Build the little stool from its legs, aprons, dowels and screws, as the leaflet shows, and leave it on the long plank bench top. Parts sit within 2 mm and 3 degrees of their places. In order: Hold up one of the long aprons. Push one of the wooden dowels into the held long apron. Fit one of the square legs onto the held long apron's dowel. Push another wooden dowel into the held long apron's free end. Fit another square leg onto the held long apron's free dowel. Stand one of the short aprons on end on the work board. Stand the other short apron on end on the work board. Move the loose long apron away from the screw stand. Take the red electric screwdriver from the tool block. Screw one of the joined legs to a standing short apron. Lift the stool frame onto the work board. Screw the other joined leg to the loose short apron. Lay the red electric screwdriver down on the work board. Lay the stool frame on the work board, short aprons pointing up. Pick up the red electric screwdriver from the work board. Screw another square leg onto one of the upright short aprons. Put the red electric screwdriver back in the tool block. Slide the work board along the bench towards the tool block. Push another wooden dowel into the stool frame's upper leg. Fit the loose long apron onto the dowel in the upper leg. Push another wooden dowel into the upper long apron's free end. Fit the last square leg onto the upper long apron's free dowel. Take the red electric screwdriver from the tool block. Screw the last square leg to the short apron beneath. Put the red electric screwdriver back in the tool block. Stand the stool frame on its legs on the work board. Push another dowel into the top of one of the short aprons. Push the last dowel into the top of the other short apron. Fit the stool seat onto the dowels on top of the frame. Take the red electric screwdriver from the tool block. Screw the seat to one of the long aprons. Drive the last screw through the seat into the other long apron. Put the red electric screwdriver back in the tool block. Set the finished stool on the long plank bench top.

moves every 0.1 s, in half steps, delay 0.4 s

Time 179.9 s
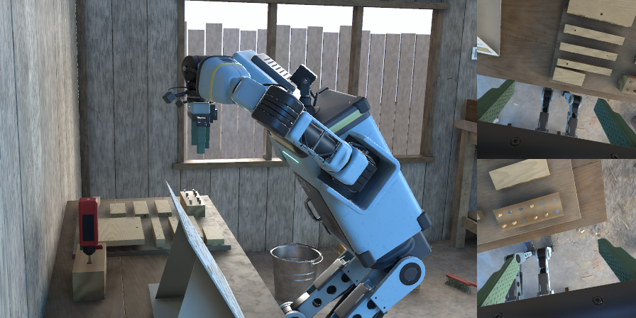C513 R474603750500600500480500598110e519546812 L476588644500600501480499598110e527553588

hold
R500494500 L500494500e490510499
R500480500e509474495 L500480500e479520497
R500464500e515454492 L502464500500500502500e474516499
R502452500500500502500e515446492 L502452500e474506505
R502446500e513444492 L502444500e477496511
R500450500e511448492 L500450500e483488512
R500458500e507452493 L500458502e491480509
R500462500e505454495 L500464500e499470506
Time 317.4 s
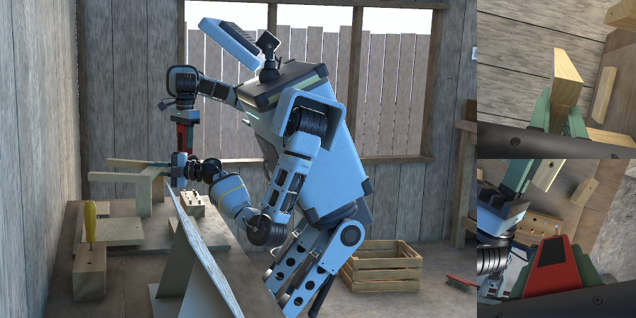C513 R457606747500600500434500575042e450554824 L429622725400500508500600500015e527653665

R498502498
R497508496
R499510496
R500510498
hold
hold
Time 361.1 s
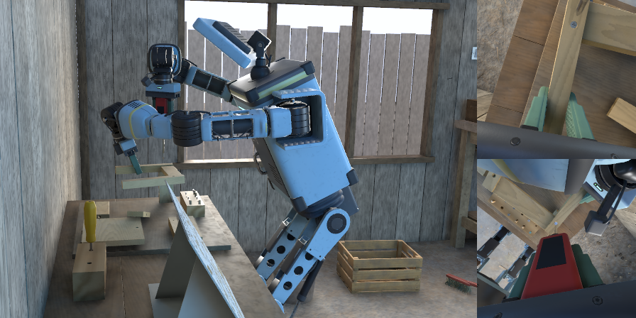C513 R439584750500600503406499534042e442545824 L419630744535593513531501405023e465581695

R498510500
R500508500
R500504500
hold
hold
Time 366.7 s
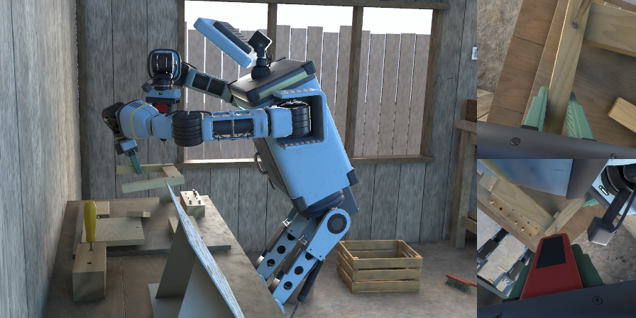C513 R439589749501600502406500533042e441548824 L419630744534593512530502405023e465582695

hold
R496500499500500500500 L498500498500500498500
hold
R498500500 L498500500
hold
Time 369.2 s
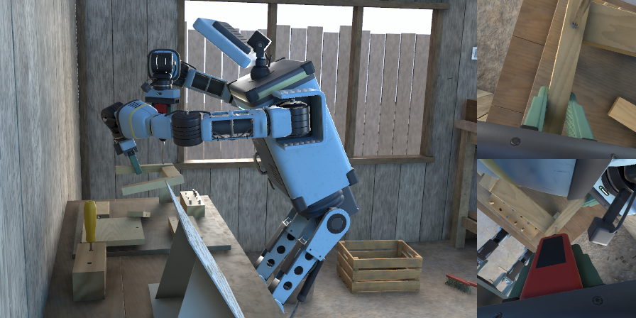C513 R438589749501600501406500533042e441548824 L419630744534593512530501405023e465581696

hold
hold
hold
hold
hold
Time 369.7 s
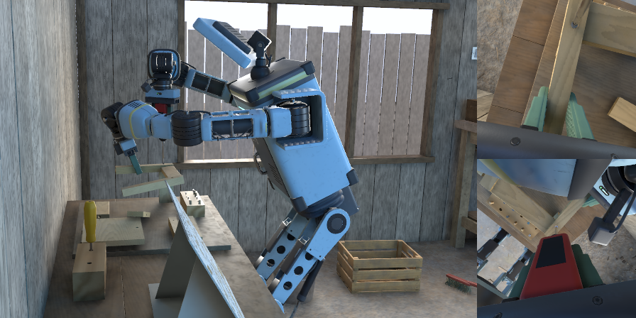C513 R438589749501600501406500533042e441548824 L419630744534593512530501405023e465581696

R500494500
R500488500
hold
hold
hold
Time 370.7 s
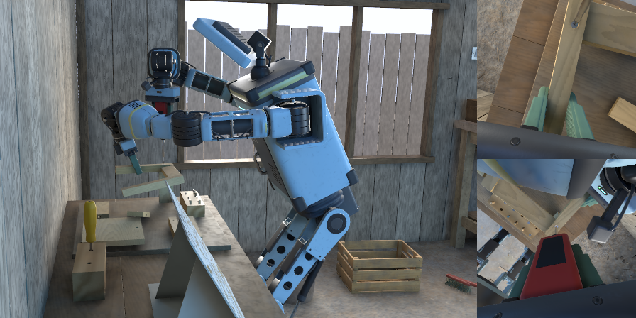C513 R438587749501600502406500533042e441547824 L419630744534593513531502405023e465582696

R500504500
hold
R502500500
hold
hold
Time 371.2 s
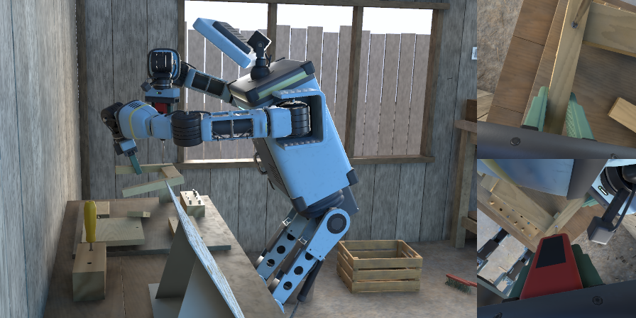C513 R438588749501600502406500533042e441548824 L419630744535593513531501405023e465582696

hold
R500500500
hold
hold
L500502500500500502510
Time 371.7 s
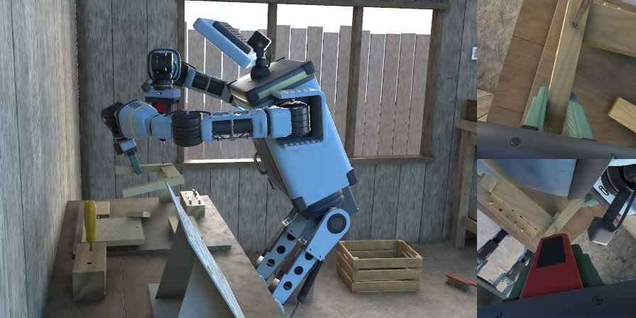C513 R438589749500600502406500533042e441548824 L419630744535593512531501405023e465582696

hold
hold
R500500502
hold
hold
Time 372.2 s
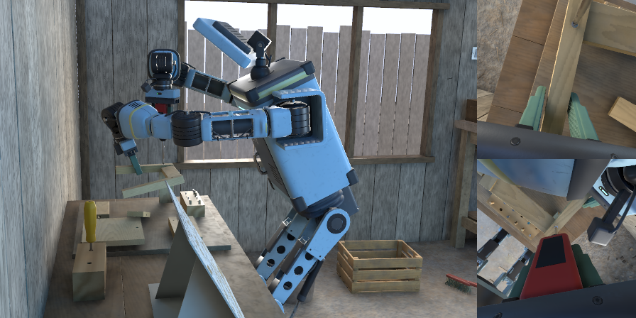C513 R438589749501600501406500533042e441548824 L419630744534593512530502405033e465582695

hold
hold
hold
hold
L494478497500500500517
L485456494
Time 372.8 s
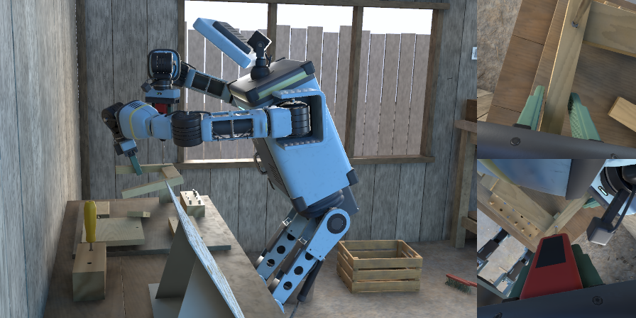C513 R438589749501600501406500533042e441548825 L419631744534593512530501405033e465582695

L481446492500498500500
L485450490498492498522
L491462481496476497500
L498476472493460495500
L503486463491448493500
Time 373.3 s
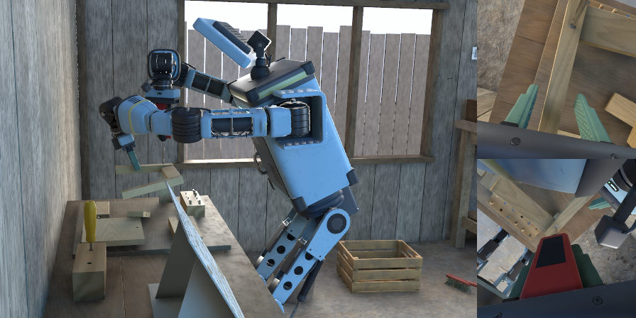C513 R438589749501600501406500533042e441548825 L417625743534593512530502405050e465579697

L507490461491442493500e510500440
L509494459491440491500e512500438
L507494459490440489500
L507498461492440487500
L507498461492440487500
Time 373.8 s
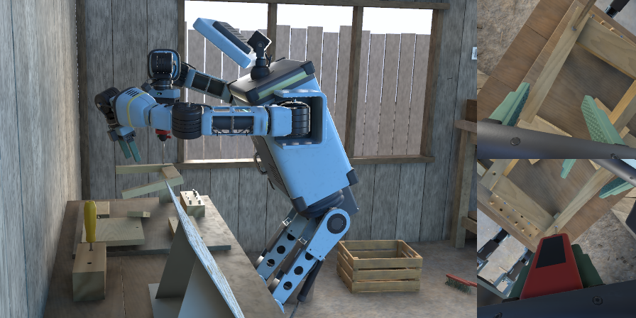C513 R438589749501600501406500533042e441548825 L415617736533593518559494420072e465575693

L509498459492440487500
L509498459492440487500
L507500459492440485500e520502453
L507500459494442483500e521498457
L507498459493442481500
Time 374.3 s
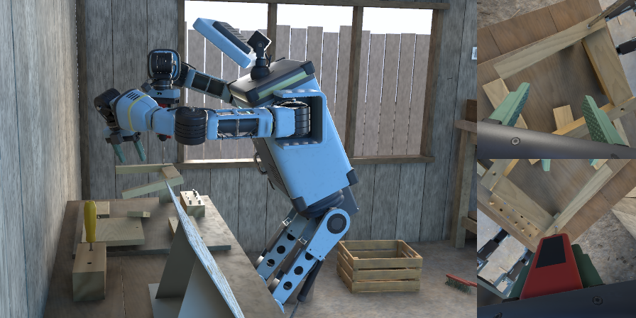C513 R438589749501600501406500533042e441548825 L418616724529591529593480470072e470577675

L507500461493442481500
L507502459493442481500
L507498459495442478500
L507498459497442476500
L507500459497444476500e528498464
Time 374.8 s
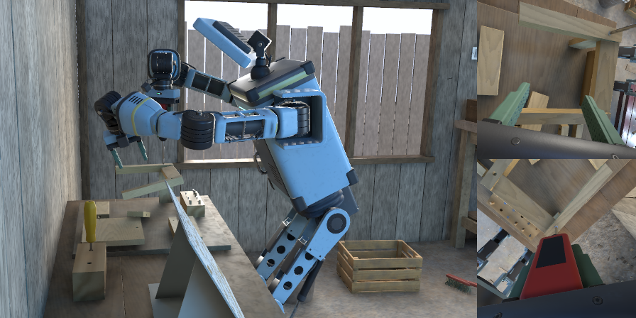C513 R438589749501600501406500533042e441548825 L419615714526589537592466518072e475577665

L509500459497444476500
L507498459497444474500
L507500459497444474500
L507500461496444472500
L507502461498446472500
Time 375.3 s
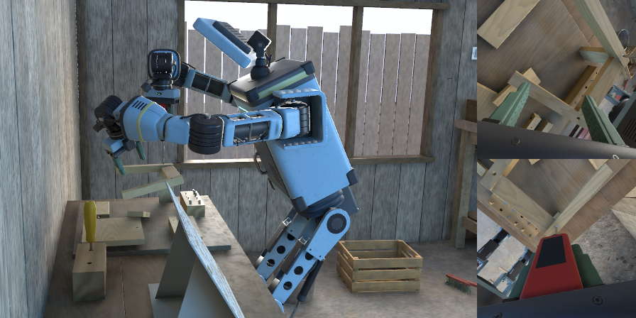C513 R438589749501600501406500533042e441548825 L421615703522586546561451563072e481579655

L505504463498446472500
L506510467500448470500e521500479
L504516471500448468500
L503524475500448468500
L504530481502448467500
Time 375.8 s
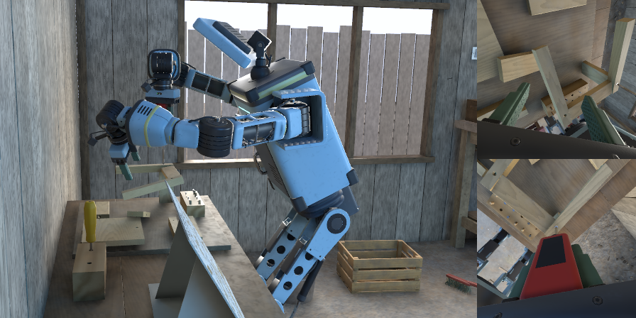C513 R438589749501600501406500533042e441548825 L423616692517582554508444583072e488579648

L504536483501448466500
L502540486501448466500
L500540486501450466500
L502540486503452463500e511510492
L502538488505452463500
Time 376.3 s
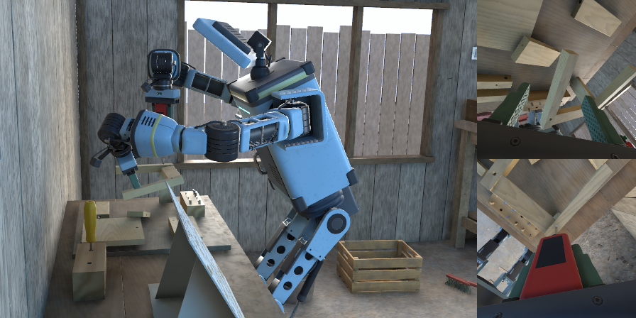C513 R438589749501600501406500533042e441548825 L424621685513577562452450572072e493581643

L500538486503452461500
L502540486503454461500
L500538488505456463500
L500532488504462469500
L501522492503472477500
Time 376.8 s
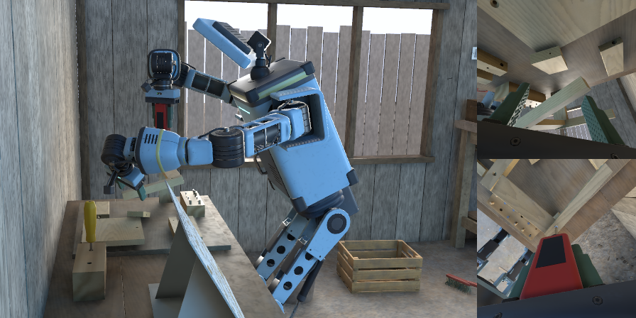C513 R438589749501600501406500533042e441548825 L424632681508572569412473539072e497585641

L501514496502484488500
hold
hold
hold
hold
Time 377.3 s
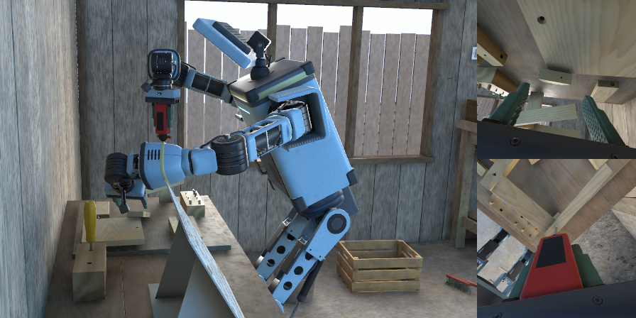C513 R438589749501600501406500533042e441548825 L425640678504568574400499506072e498590640

hold
L503510510500498500500
L507522521498496498500
L507528525
L505526526
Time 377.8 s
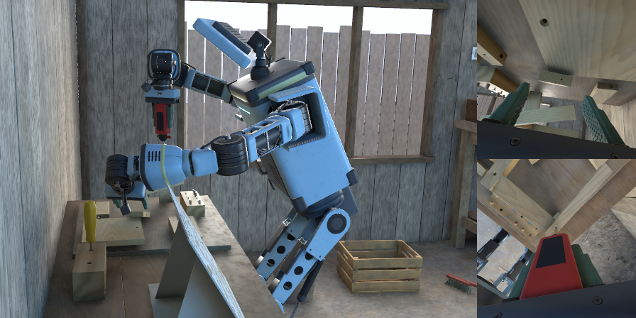C513 R438589749501600501406500533042e441548825 L425641678504567574400500505072e499590640

L503524526
L501522524
L500514514
hold
hold
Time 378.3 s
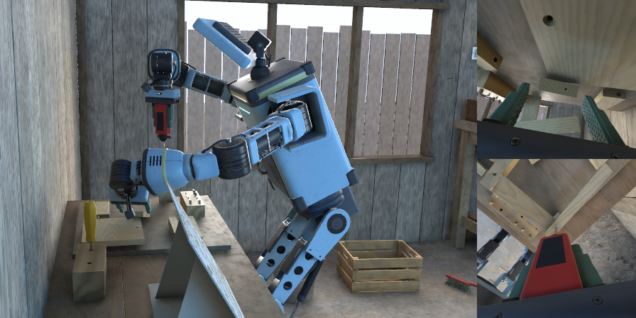C513 R438589749501600501406500533042e441548825 L426646684503568573400501504072e500592640

L500498500500500500465
hold
hold
hold
hold
hold
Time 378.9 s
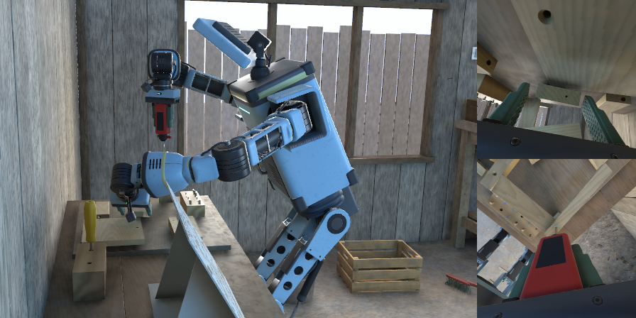C513 R438589749501600501406500533042e441548825 L426649686503568573400501504071e500594640

hold
hold
L502490500490500501500
L506478497478500501500e506462487
L510470497468500502500
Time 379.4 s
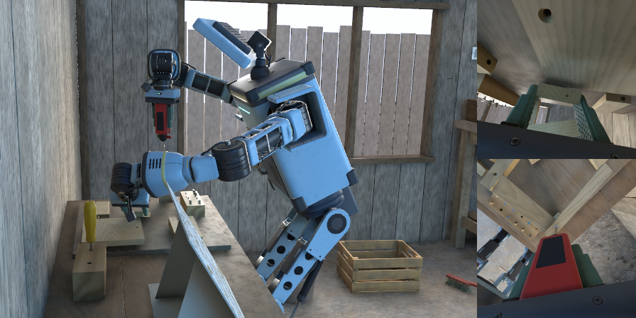C513 R438589749501600501406500533042e441548825 L426649686503568573400501504049e500594640

L516468498462502503500
L524472501460502503500
L526472499456502502500
L528474496456502502500
L526474497454500504500
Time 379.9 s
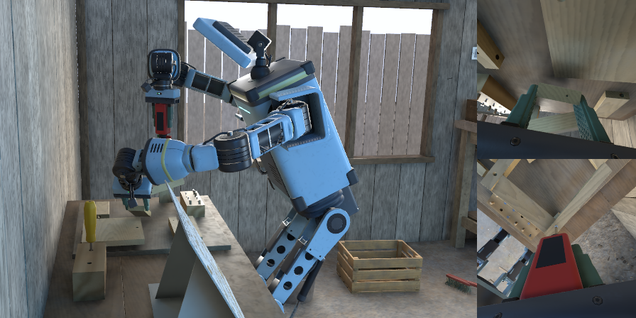C513 R438589749501600501406500533042e441548825 L428644686502580560400500504049e501588638

L525478493454500504500
L525480489456502502500e489458508
L522484485456502502500
L520486483454502502500
L517488480454502502500
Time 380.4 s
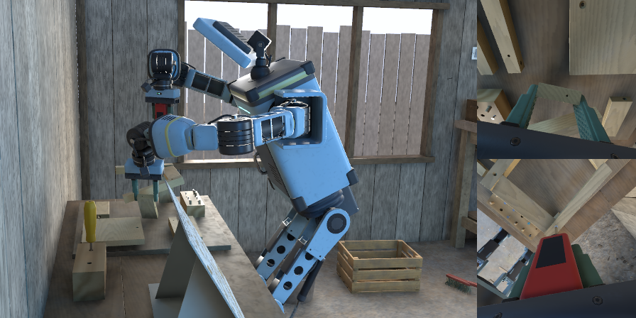C513 R438589749501600501406500533042e441548825 L435637685500597523400499505049e502576636

L515490478456500502500
L515492478458500504500
L513498480462502503500
L508508487474502501500
L505520495488500500500e484500514
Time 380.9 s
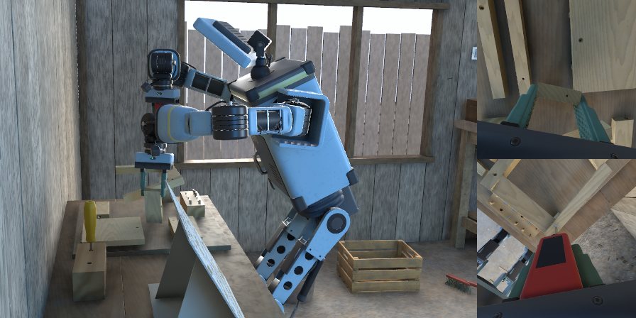C513 R438589749501600501406500533042e441548825 L441633680498597477400499507049e497567640

L502522498
L500516500498500500500
L500508500
L500508500500500500500
hold
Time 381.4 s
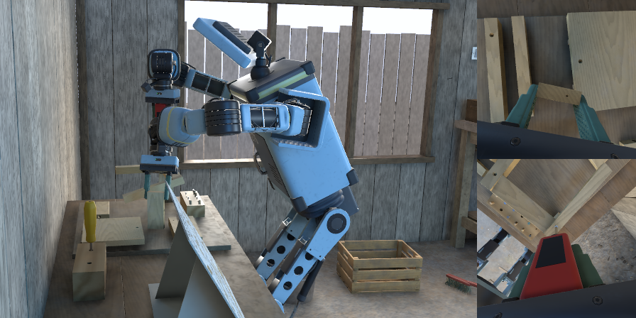C513 R438589749501600501406500533042e441548825 L443635677496591458400500508049e493566643

hold
L500504500
R498502500 L500502500502500500519
hold
R500502500 L500500500
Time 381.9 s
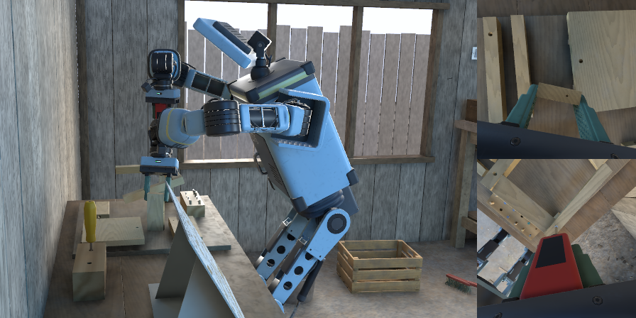C513 R438589749501600501406500533042e441548825 L443636677496591458400500508049e493566643

hold
L500494502
L501476506
L501454510
L502442512
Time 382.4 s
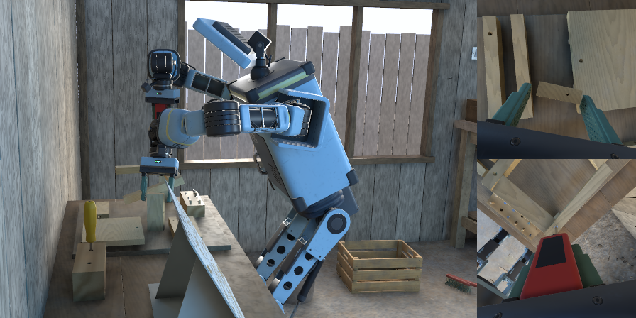C513 R438589749501600501406500533042e441548824 L443636677496591458400500508068e493566643

L502440512496502503500
L496448501490510513500
L492460487481516527500e517472492
L491472475474522536500
L488478471471526540480
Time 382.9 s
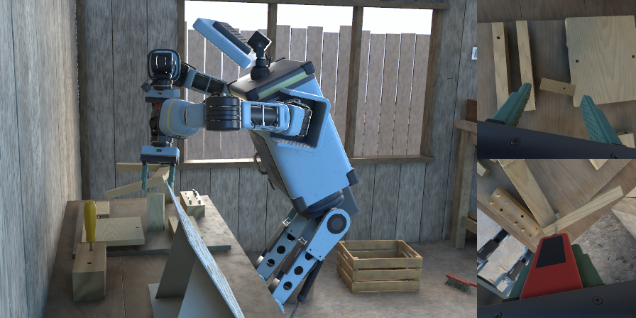C513 R438589749501600501406500533042e441548824 L443626679496591458400499508068e493563643

L486482472469526540500
L486482472469526542500
L488480473471526542500e529506478
L491480475471526542500e529506478
Re500500498 L491480477469526542500e531528476
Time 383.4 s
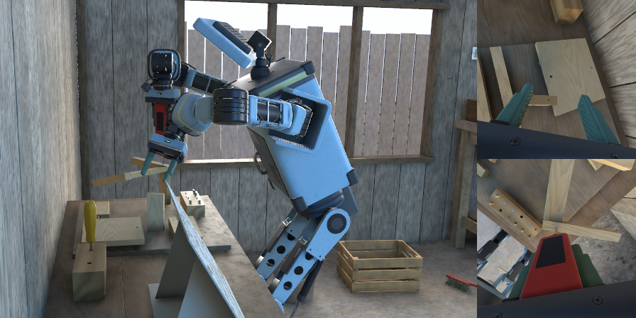C513 R438589749500600501406500533042e441548825 L440616674459572444409473532048e499558639

L494480483469526542500e538554469
L501480496469526542500e540574470
L510482511467524543500e531576478
L520482528463522541500e519578491
L528486543461520538500e508580501
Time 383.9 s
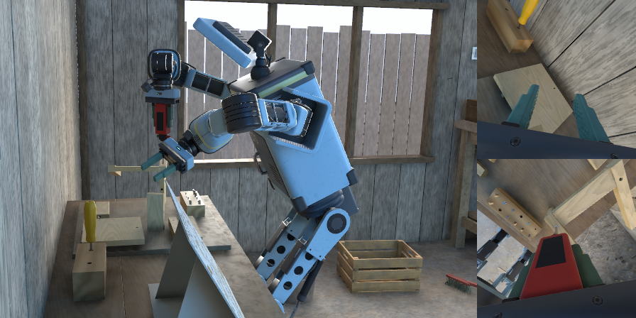C513 R438589749500600501406500533042e441548824 L438612668427537443432456559048e506561634

L534490556456516530500e497578508
L537494564448512521500e490574517
L536496570443506514500e488572520
L536498574443502508500e489570524
L536502574442502506500e499568522
